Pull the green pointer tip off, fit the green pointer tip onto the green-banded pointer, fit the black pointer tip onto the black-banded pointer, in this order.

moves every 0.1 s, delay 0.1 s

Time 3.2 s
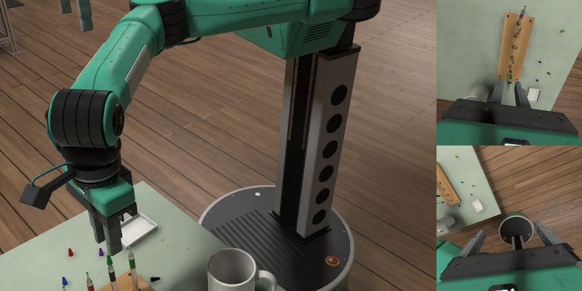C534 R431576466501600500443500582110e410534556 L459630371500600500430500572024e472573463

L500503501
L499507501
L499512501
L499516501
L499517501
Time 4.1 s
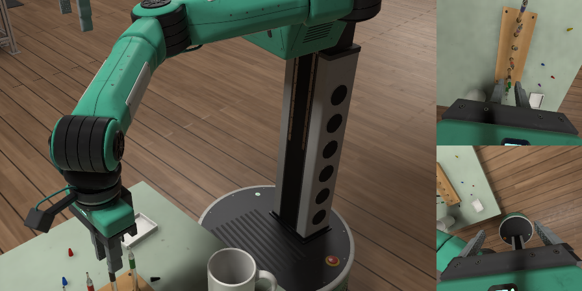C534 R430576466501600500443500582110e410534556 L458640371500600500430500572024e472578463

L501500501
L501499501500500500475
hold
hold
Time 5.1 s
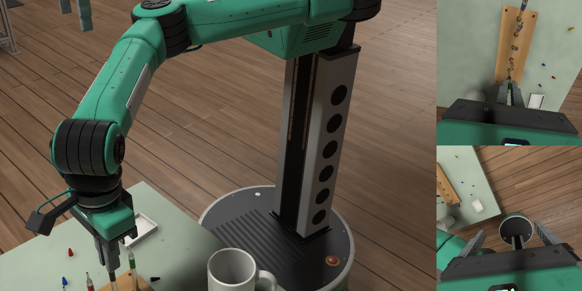C534 R430576466501600500443500582110e410534556 L458641371500600500430500572008e472576463

Re500502499 Le501470492
Re499500499 Le502471491
Le504470490
L501499501e505473488
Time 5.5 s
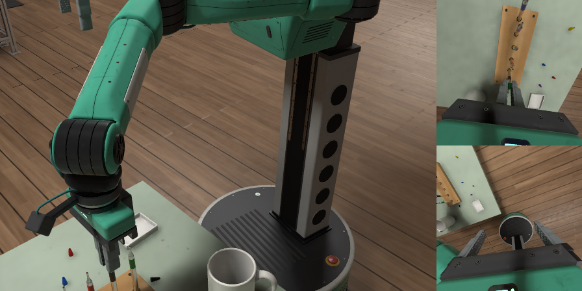C534 R430576466501600500443500582110e410533556 L458641371500600500430500572008e472563461

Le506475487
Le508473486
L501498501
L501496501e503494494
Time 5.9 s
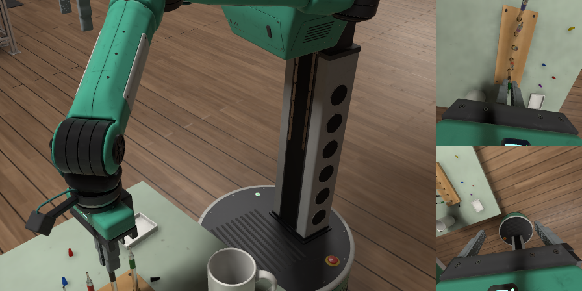C534 R430576466501600500443500582110e410534556 L458641371500600500430501572008e475550457

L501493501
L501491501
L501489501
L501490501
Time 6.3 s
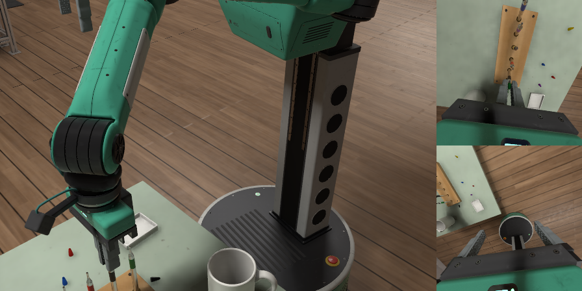C534 R430577466501600501443500582110e410534556 L458640371500600500430500572009e476547456

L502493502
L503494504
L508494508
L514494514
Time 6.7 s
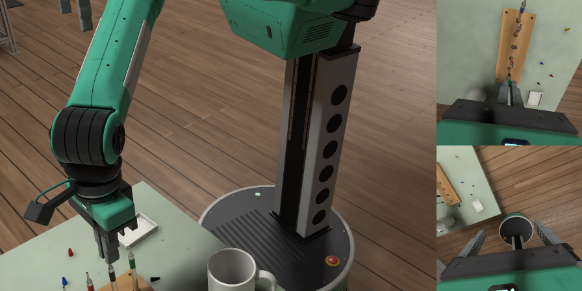C534 R430577466501600501443500582110e410534556 L459637371500600500430500572006e476546457

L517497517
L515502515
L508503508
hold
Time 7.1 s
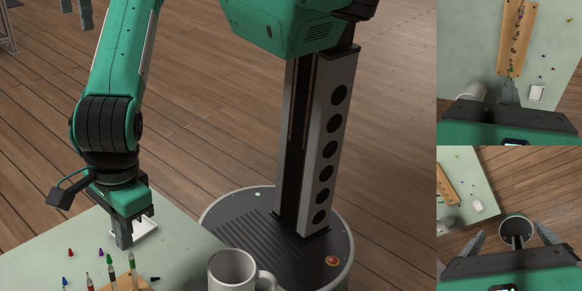C534 R431576467500600500443500582110e410534556 L464636377500600499430500571000e475543462

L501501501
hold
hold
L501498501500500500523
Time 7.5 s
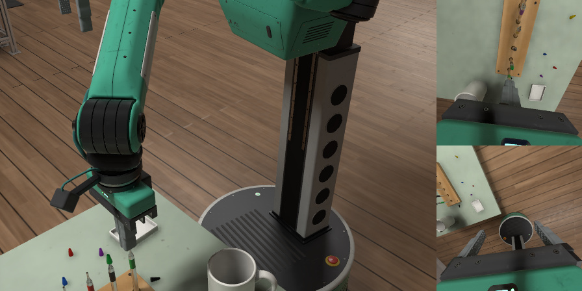C534 R430577466501600501443500582110e410534556 L465637377500600500430500572000e474543463

L501499501
hold
hold
L500499500
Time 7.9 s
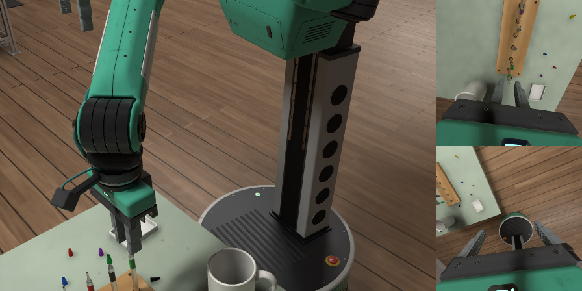C534 R430576466501600500443500582110e410534556 L465637377500600500430500572023e474543463

L497500497
L493501493
L490505489
L488507487
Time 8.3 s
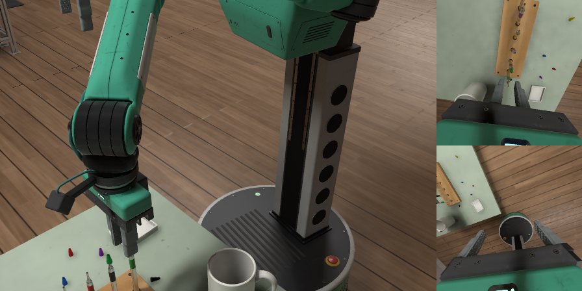C534 R431576466501600500443500582110e410534556 L463637376500600500430500572023e475544461

L490506490
L494504495
L497501498
hold
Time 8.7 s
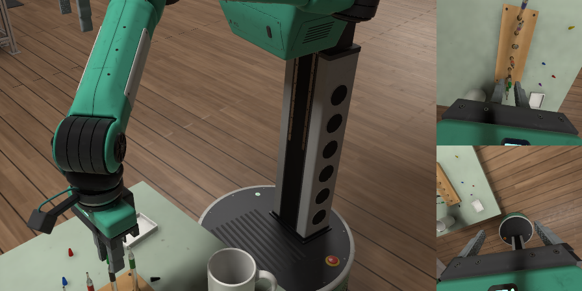C534 R430577466501600500443500582110e410534556 L459640371500600500430500571023e475549456

hold
L501500501
hold
hold
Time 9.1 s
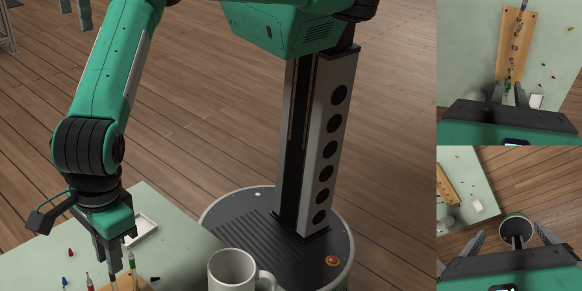C534 R431576466501600500443500582110e410534556 L458641371500600500430500572023e475549456

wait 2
L500500500500500500477
hold
L501499501
hold
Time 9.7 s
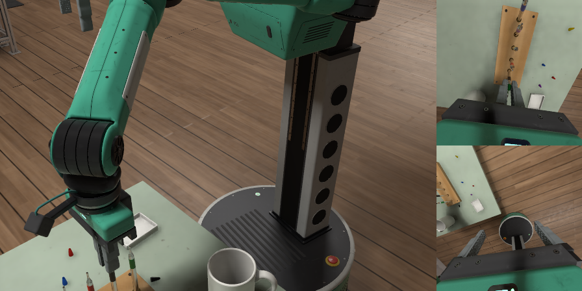C534 R430576466501600500443500582110e410534556 L458641370500600500430500572008e475549456

hold
R501499501
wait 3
L501497501
L501496501
L501495501
L501498501
L501499501
hold
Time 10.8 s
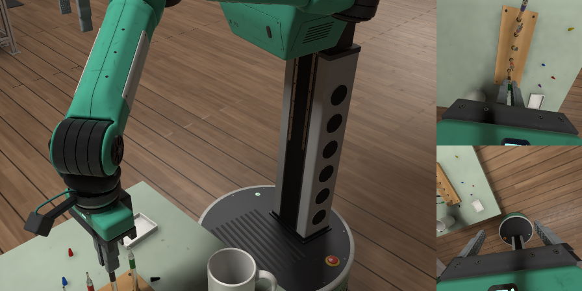C534 R430577466501600501443500582110e410534556 L458641370500600500430500572008e475549456

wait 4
L501498501
L501497501
hold
L501496501
L501495501
hold
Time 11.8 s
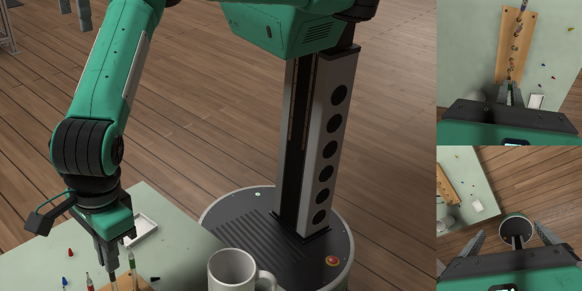C534 R430577466501600501443500582110e410534556 L458641370500600500430500572008e475549456

hold
hold
hold
hold
L501499501
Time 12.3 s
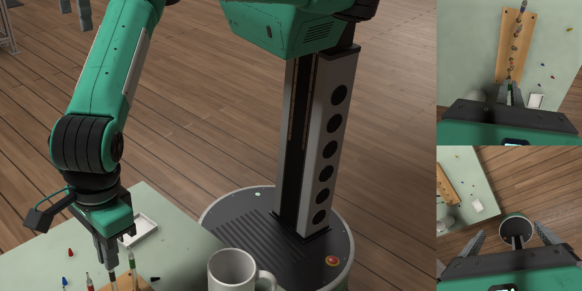C534 R430577466501600500443500582110e410534556 L458639370500600500430500572008e475549456

L501497501
L501495501
L502494502
L503493503
L505493505
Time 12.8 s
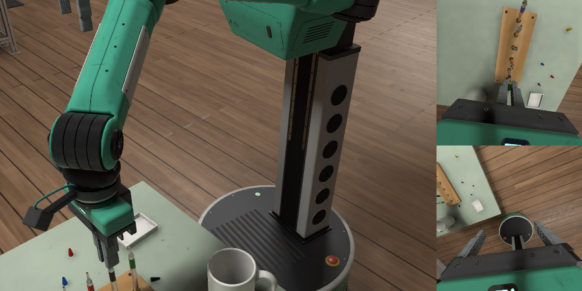C534 R430577466501600500443500582110e410534556 L458638371500600500430500571008e475548456

L509495509
L513498513
L513500513
L511501511
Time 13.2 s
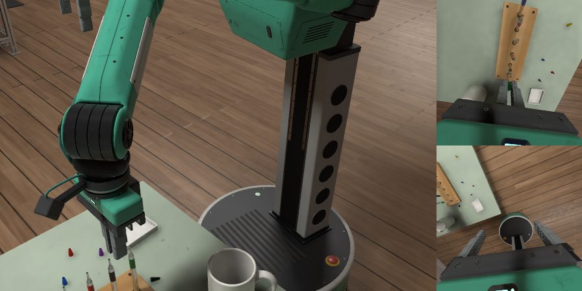C534 R430577466501600500443500582110e410534556 L462637374500600500430500571008e475545460

L508503507
L504504503
L502502501
L501500501
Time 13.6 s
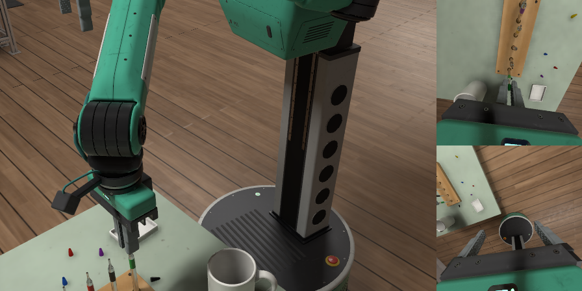C534 R430576466501600500443500582110e410534556 L465638377500600500430500572008e474545463

hold
hold
L501499501
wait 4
L501501501
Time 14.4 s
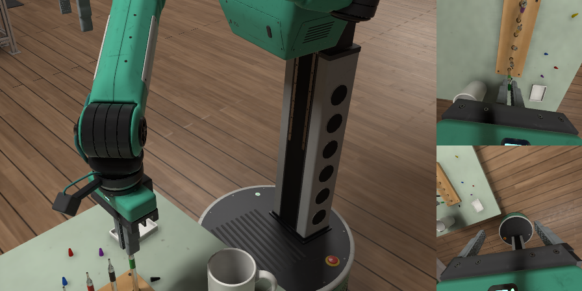C534 R430577466501600500443500582110e410534556 L465638377500600500430500572008e474545463

L501502500
L501502500
L501502501
hold
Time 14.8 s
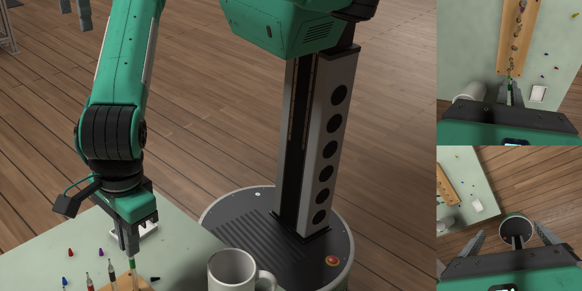C534 R430576466501600500443500582110e410534556 L465639377500600500430500572008e474545462

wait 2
L501501501
L501503501
L501504501
L501505501
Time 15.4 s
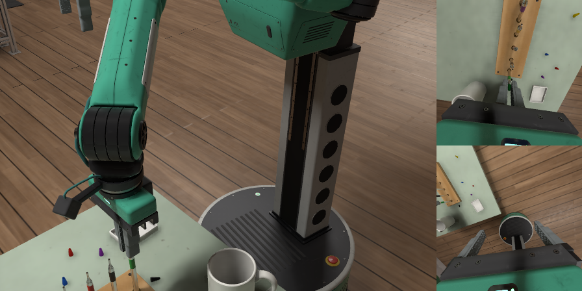C534 R430576466501600500443500582110e410534556 L465640377500600500430500572008e474546462

L501506501
L501507501
L501507501
hold
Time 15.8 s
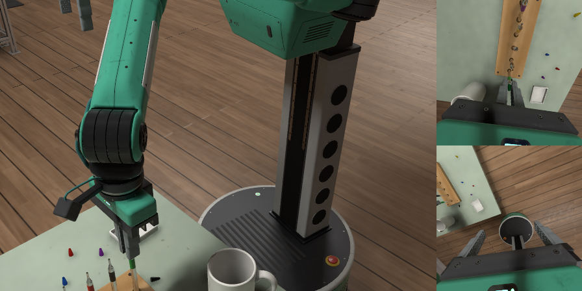C534 R431576467501600500443500582110e410534556 L465641377500600500430500572008e474547462

hold
hold
hold
hold
L501501501500500500515
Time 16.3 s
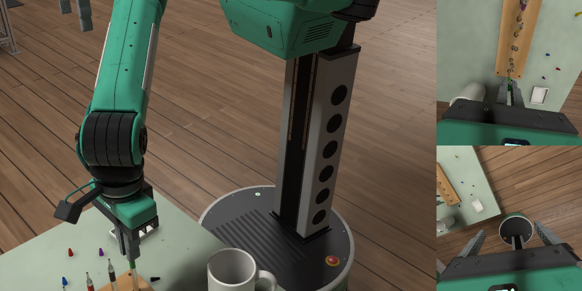C534 R430577466501600500443500582110e410534556 L465642377500600500430500572008e474547462

hold
L501500501
hold
hold
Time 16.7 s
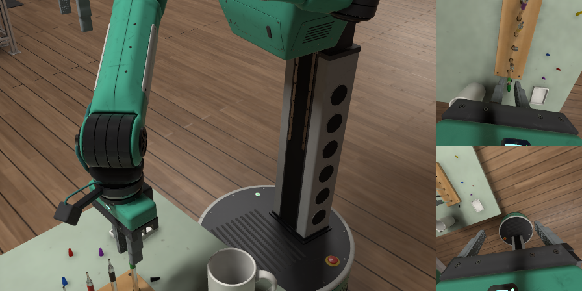C534 R430577466501600500443500582110e410534556 L465642377500600500430500572023e474547462

hold
hold
L501490500
L502480502500501501500
L509477509499507502500e502482509
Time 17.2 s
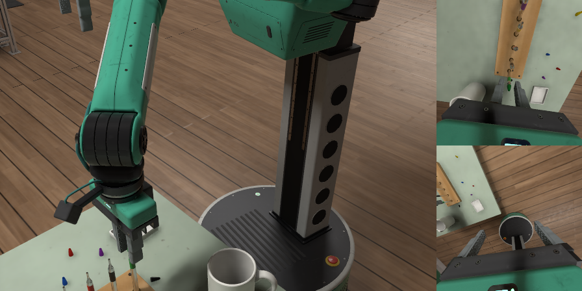C534 R430577466501600500443500582110e410534556 L465641377500600500430500572023e474546462

L517483518498515502500e505471511
L524503527497522503500e511461503
L527524531497526504493e511469496
L521540525498521503500e504496489
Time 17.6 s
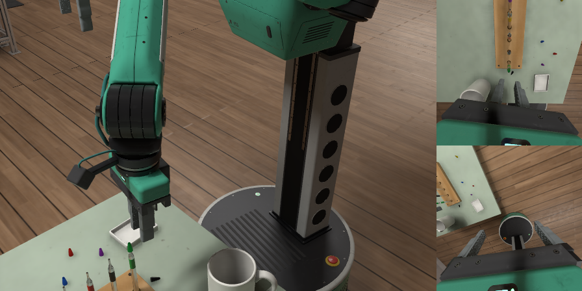C534 R430576467501600500443500582110e410534556 L471636384496600497446500584023e477533466

L512549514499512502500e498517484
L506548506500505501500e496526482
L502541502500502500500e496526484
L501528501
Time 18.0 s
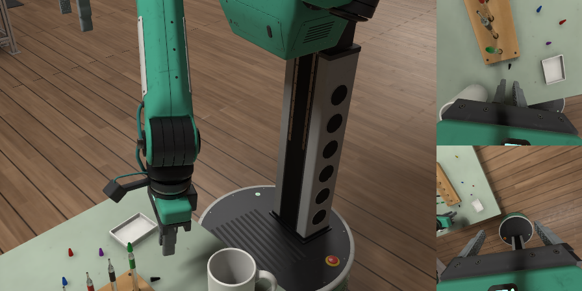C534 R430577466501600500443500582110e410534556 L477655391491600497465500594016e477535461

L501516502
L501507501
L501502501
hold
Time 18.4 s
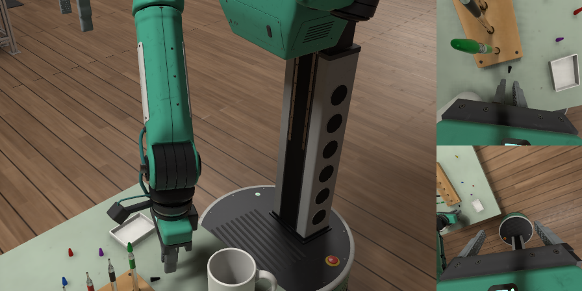C534 R431576466501600500443500582110e410534556 L477664391492600497466500594016e476541457

hold
hold
L500500500
L498501499500499500500
L497502498
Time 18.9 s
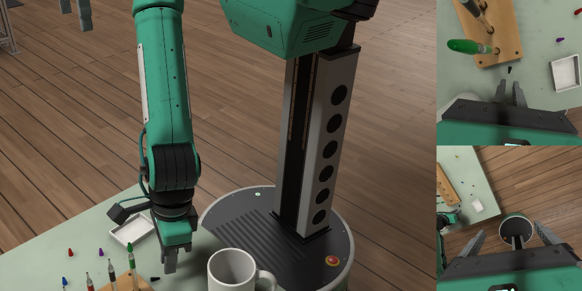C534 R430576466501600500443500582110e410534556 L477665391492600497466500594016e476541457

L496502498
L496501498
L496501498500499500500
L496501498
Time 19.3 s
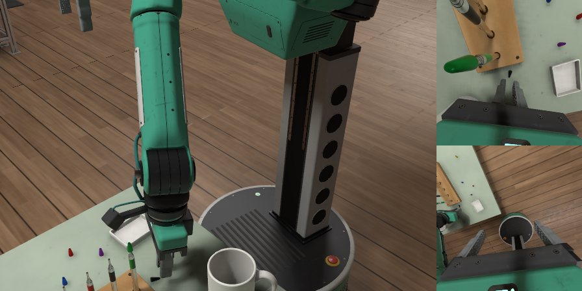C534 R430577466501600500443500582110e410534556 L475666390492600497465500594016e476543457

L496502498
L497502498
L497502499
L497502499
